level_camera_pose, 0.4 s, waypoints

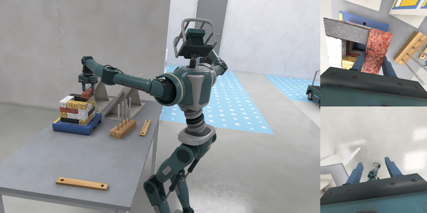R 433 499 2192, -1 100 1, 100 1 -8, 63. L -420 558 1549, 0 100 -1, 99 0 -11, 45. Base. Camera 794, 3 37 93, 100 -8 0
R608625798499600501600501492063 L395639637500600499599500489045 B500500500

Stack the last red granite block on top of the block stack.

L395639637500600500599500489035 B501500492
